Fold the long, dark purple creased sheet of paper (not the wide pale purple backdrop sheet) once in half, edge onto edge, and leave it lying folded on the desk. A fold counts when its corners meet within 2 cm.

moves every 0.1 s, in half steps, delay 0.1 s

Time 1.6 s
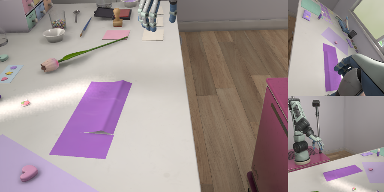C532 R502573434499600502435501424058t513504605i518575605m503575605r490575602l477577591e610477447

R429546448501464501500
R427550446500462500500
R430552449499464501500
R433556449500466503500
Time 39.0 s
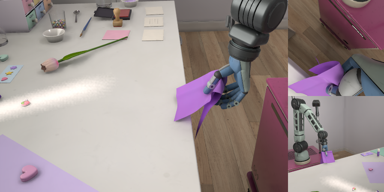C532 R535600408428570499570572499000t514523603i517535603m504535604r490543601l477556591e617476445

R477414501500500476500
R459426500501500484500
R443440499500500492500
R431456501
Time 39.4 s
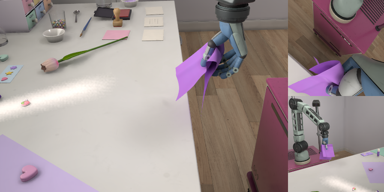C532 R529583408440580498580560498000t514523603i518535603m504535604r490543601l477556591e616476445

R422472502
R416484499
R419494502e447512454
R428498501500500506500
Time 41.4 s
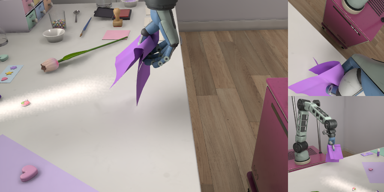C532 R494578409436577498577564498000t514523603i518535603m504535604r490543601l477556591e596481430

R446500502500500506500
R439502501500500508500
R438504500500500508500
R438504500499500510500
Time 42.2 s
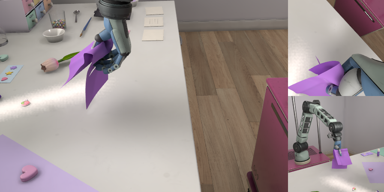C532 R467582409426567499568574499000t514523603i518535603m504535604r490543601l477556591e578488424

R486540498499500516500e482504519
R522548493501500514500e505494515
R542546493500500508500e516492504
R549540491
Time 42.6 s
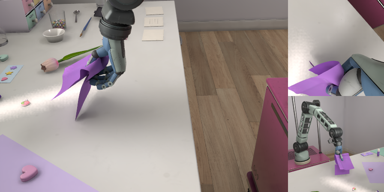C532 R469592408420560499560580499000t514523603i518535603m504535604r490543601l477556591e577488426

R553536492
R555534494
R556530492
R556528492500500497500
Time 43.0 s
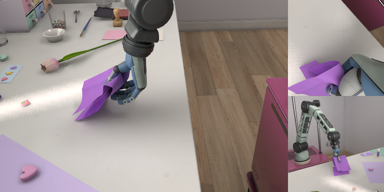C532 R480600406420560499560580499000t514523603i518535603m504535604r490543601l477556591e581486426

R551520492500500494500
R542514493
R531508496
R520502499
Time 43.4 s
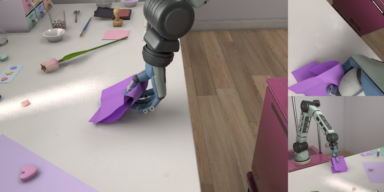C532 R489604405422562499562578499000t514523603i518535603m504535604r490543601l477556591e584485426

R511498500
R504498501500500497500
hold
R500498500500500500500
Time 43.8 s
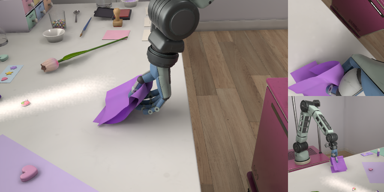C532 R491604405423563499563577499000t514523603i518535603m504535604r490543601l477556591e585485427

hold
Rt500511498i499499500m499503501r499505502l500503501
Rt499492503i502522506m498525506r499521505l499516501
R501496499t499475502i502545504m499545504r499541503l498524498
R504496498t500466501i500546501m500545501r500539499l498526494
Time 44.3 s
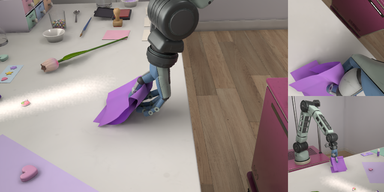C532 R491604405422563499563578499025t513517606i519554608m502556609r489562606l476571592e585485426

R506494500t500471497i499532497r501528496l501515494
R506490500t500484497i499518496m501516496l502509496
R511492500i499513496m501513496r500509498
R515492498t500498500i500512496m500511497r500507498
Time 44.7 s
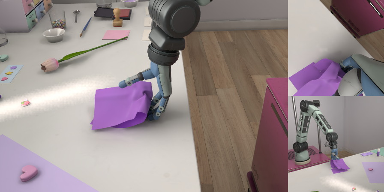C532 R492602404422563498563578499081t513489603i518584606m503585606r490588602l477587586e586484427

R520492496i500510496m500509497r500506499
R522490496500500497500i500508497r500502500
R528490496m500504499r500498501
R531490496500500497500i500499500m500499501
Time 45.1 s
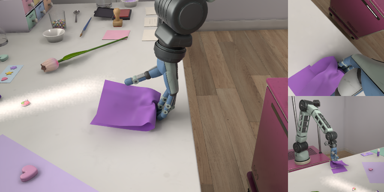C532 R496601404423564498564577499081t513489603i518593602m503594603r490593602l477588586e590483429

R532490494500500494500i500496502m500496502
R535490494500500492500
R535486494500500489500m500497501
R532480494501500484500
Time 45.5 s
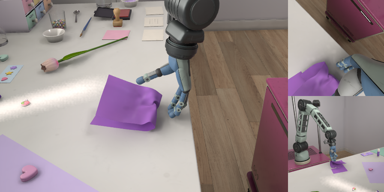C532 R504599402427569498569573498081t513489603i518590604m504590605r490591602l477588586e594481431

R528476496499500480500
R521472498499500480500
R513472498499500480500
R508474497499500483500
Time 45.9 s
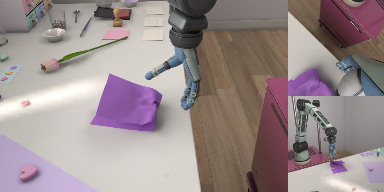C532 R508594401438579498579562498081t513489603i518589604m504590605r490590602l477588586e596481432

R506482500500500489500
hold
R500496500
hold
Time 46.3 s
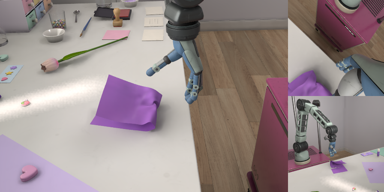C532 R509592401442582497582558498081t513489603i518589604m504590605r490590602l477588586e595481433

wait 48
R503498500500502500500
R500494500500508497500
R496488499500518494500e495504487
R491480498500532489500
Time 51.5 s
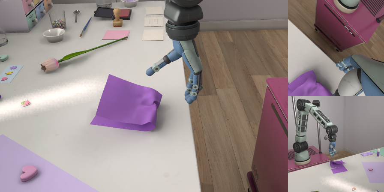C532 R509591401444583500582556494081t513489603i518589604m504590605r490590602l477588586e595481432

R488472495498544485500
R483468495495558482500
R480468495494570483500
R481476496492576488500
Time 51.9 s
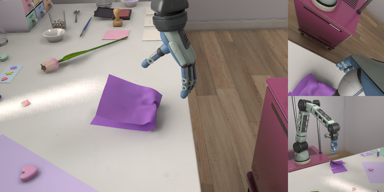C532 R506586401457589517580546461081t513489603i518589604m504590605r490590602l477588586e590483429

R481484496493578493500
R481490496494580495500
R483492498494582497500
R486494498496580499500
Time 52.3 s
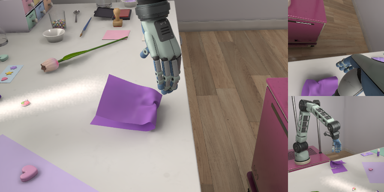C532 R502583401478592532545539420081t513489603i518589604m504590605r490590602l477588586e588483429

R484494499494578500500e510498493
R484494499494580500500
R487494499497580500500
R486496501499578501500
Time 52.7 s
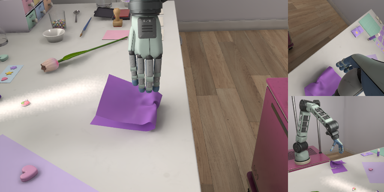C532 R499582401500593536491536407081t513489603i518589604m504590605r490590602l477588586e590483428

R486498501497580503500
R489498500499578501500
R490498502500578500500
R490502502499578501500e513502474
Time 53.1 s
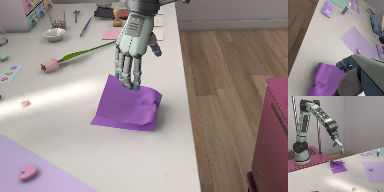C532 R496582401520594529439535429081t513489603i518589604m504590605r490590602l477588586e593482426

R490504499499580501500
R493506499500574500500
R493508502501568501500
R494508500501558501500
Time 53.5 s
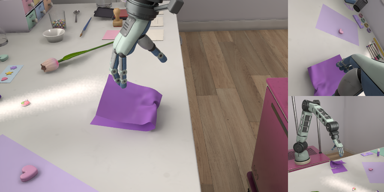C532 R494584400532594513410534474081t513489603i518589604m504590605r490590602l477588586e595484418

R497508500500546500500
R500504500500532500500
R500502500500520500500e503506479
R501500499500510500500
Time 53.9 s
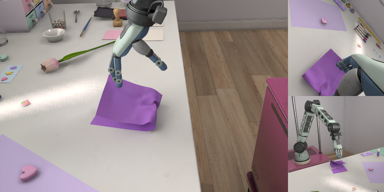C532 R493585400534594503406534503081t513489603i518589604m504590605r490590602l477588586e595485412

hold
hold
hold
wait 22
R501504501
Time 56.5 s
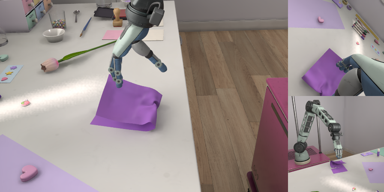C532 R493585400534594502406534505081t513489603i518589604m504590605r490590602l477588586e595486412

R500512500499502501500
R500520500497502500500
R501526501
R501530501497500500500
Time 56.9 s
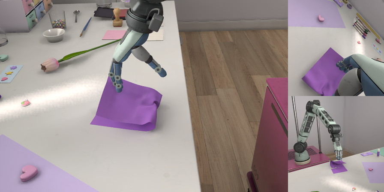C532 R493590400534594501406534506081t513489603i518589604m504590605r490590602l477588586e593486411

R500532500
R499530501499502501500
R499530501
R497530503499502501500
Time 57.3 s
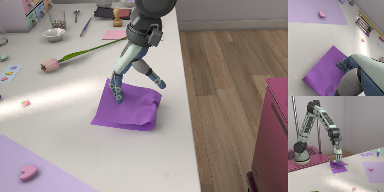C532 R492597400534594499406534506081t513489603i518589604m504590605r490590602l477588586e590488409

R494532503499504499500
R494526503
R497522503500502500500
R500518503
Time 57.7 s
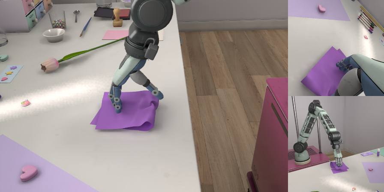C532 R491604401534594498406534508081t513489603i518589604m504590605r490590602l477588586e585490407

R499514501
R499508501
R501504501499502501500
hold
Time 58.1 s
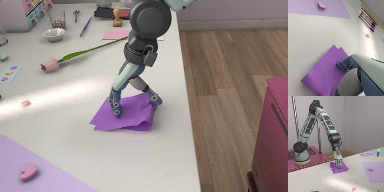C532 R491606401534594497406534508081t513489603i518589604m504590605r490590602l477588586e584491406

hold
hold
hold
hold
hold
hold
hold
Rm499500500
hold
hold
hold
hold
hold
hold
hold
hold
Rm501501500
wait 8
R500498500
R500496500
R500496503500502500500
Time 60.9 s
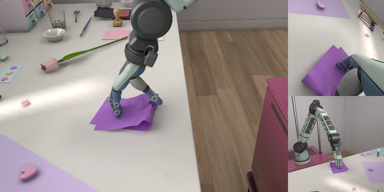C532 R491606401534594497406534509081t513489603i518589604m504590605r490590602l477588586e584491406

R500496506500506500500
R499496507500508500500
R497498506500508500500m500499500
R497498506500508500500
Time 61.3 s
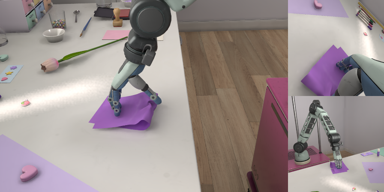C532 R490606402534594496407534513081t513489603i518589604m504590605r490590602l477588586e584492405

R498498509500508500500
R498498509500508500500
R496498507500508500500
R497498506500506500500
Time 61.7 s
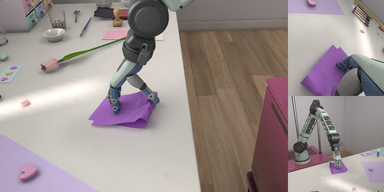C532 R489606404533594494408534519081t513489603i518589604m504589605r490590602l477588586e583492404

R499498504500506500500
R500496503
hold
hold
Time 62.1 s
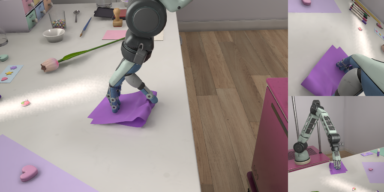C532 R488606404533594492409534522081t513489603i518589604m504589605r490590602l477588586e583493404

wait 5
R501500501
R501504501
R501504501
R501502501
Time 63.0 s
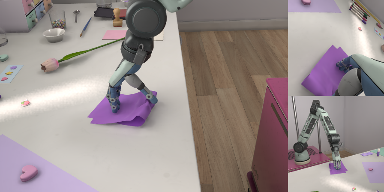C532 R488607405533594493408534522081t513489603i518589604m504588605r490590602l477588586e583493404

R500502503500504500500m499501500
R499502507500506500500m499502500e498508485
R498502509501508499500m499503500e497508486
R496500510501508499500e494506492
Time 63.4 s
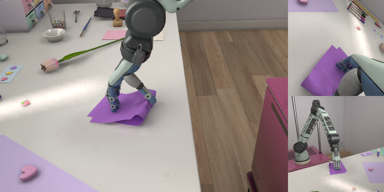C532 R487607406532594492409533525081t513489603i518589604m504587605r490590602l477588586e583494402

R496500510499508499500m499504500
R496502507499508499500m499504500
R497502506500506500500
R499502504500504500500m499505500
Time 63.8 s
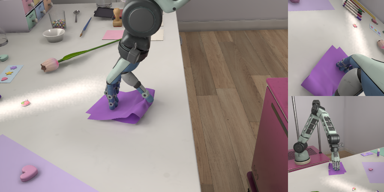C532 R486607407531594490410533530081t513489603i518589604m503588605r490590602l477588586e582494401

R500502503
R501502501500502497500
Rm499505499
Rm499505499
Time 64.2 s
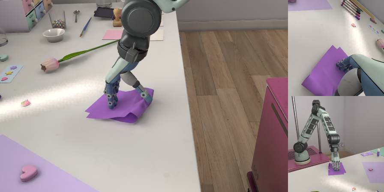C532 R486607408531594490411533531081t513489603i518589604m503589605r490590602l477588586e582495400

hold
Rm499505500
hold
Rm500505500
hold
R504496501m500505499
R504488498
R506474497
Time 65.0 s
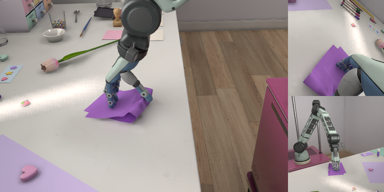C532 R486606407532594490411534531081t513489603i518589604m503594605r490590602l477588586e582494401

R506458497m500497500
R507448498500498503500
R508444500502496504500m500496500
R510444504502488507500
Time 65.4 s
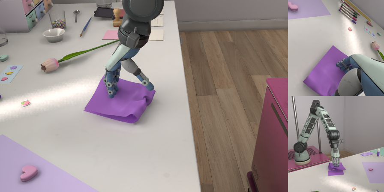C532 R487596407531595490410532530081t513489603i518589604m503591605r490590602l477588586e588491404

R510450507502478510500
R508464512502472510500
R504480517502468510500
R499490518502470510500
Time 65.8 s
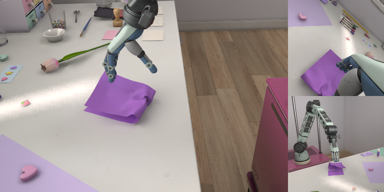C532 R488588410525597497404525512081t513489603i518589604m503590605r490590602l477588586e593485414

R499494516500476508500
R500498511499482504500
R500498508500488503500
R500498506
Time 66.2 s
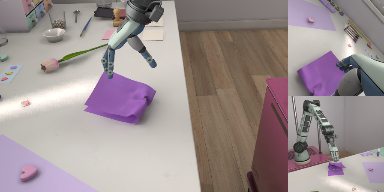C532 R487588412521598501402521498081t513489603i518589604m503590605r490590602l477588586e594484420

hold
R500496500
hold
hold
hold
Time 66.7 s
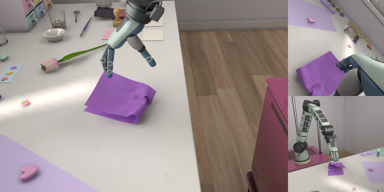C532 R487588413521598501402521497081t513489603i518589604m503590605r490590602l477588586e593484420

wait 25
R500504503
R497510503499500501500
R493518505
R492526506
R492530506
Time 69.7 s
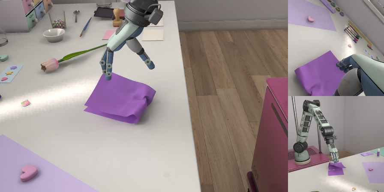C532 R486591413520598501402520497081t513489603i518589604m503590605r490590602l477588586e590485419

R493530505499502501500
R497530503
R499530501
R497532503
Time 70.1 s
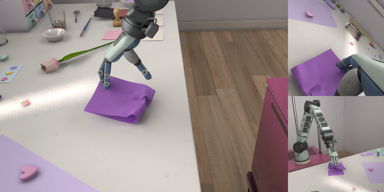C532 R484598414520598500402520498081t513489603i518589604m503590605r490590602l477588586e585487418

R496530502501502501500
R497526503
R497524503
R497518503499500501500
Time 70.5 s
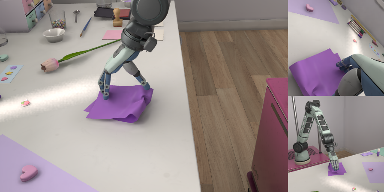C532 R483605415520598501402520499081t513489603i518589604m503590605r490590602l477588586e581489416

R499514501
R500508500
R501504501
R501502501
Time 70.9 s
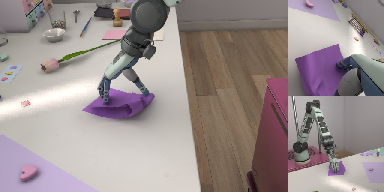C532 R483608415519598500402519499081t513489603i518589604m503590605r490590602l477588586e579489417

Rm500500501
hold
Rm500500501
hold
hold
hold
Rm500501500
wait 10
Rm500502500
hold
hold
hold
hold
hold
hold
Rm500502501
hold
hold
hold
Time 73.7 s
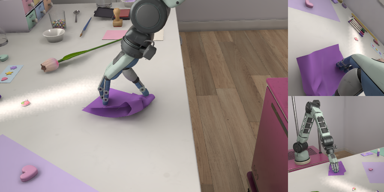C532 R482608416518598500402518499081t513489603i518589604m503590605r490590602l477588586e579489417

hold
Rm499502499
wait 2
R503502500500500503500
R503504500499500507500
R504506498499500510500
R506506500501500514500
